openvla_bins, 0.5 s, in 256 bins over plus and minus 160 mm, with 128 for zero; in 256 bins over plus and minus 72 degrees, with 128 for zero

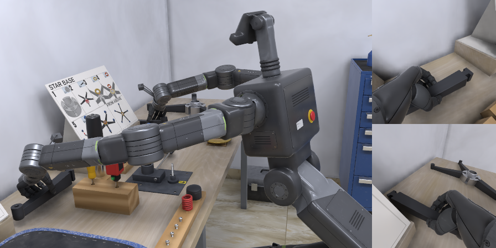R -179 -16 1722, -42 82 39, 21 -33 92, 23, tips 16 28 124, 20 67 126, 4 64 126, -13 62 121, -28 60 110. L -444 209 1130, 24 69 68, 90 10 -43, 26, tips 16 -26 124, 20 -68 126, 4 -67 125, -13 -65 121, -28 -64 109. Base. Camera 591, -4 -95 -32

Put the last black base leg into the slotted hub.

187 85 169 127 118 123 22 128 128 128 128 128 128 128 128 128 128 128 128 128 128 128 127 101 120 128 128 128 32 128 128 128 128 128 128 128 128 128 128 128 128 128 128 128 128 128 128
